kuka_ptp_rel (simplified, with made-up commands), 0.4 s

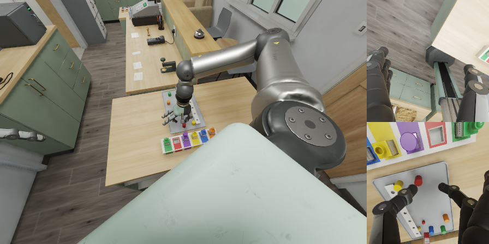R joints 92 61 -109 122 -70 -8 92, 426 -273 989, 4 7 -100, 54 84 8, 36, tips 0 -28 145, 23 95 135, 0 26 147, -23 100 132. L joints 144 41 -132 110 -75 35 -121, 491 269 1253, 0 0 -100, 0 -100 0, 126, tips 0 76 145, 23 -74 147, 0 -74 147, -23 -74 147. Torso joints 864. Base. Head -38 57. Camera 109 -43 1578, 43 -34 -84, -62 -79 0

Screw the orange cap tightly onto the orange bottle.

R: PTP_REL {A1 -0.38, A2 -9.91, A3 -2.43, A4 -26.18, A5 3.32, A6 9.51, A7 -28.34}
R: GRIP(36.6)
R: SET_index({index_x 0.0, index_y 4.0, index_z -3.3})
R: SET_ring({ring_x 0.0, ring_y 1.1, ring_z -1.1})
L: PTP_REL {A1 0.25, A2 0.14, A3 0.06, A4 0.23, A5 -0.12, A6 0.06, A7 0.06}
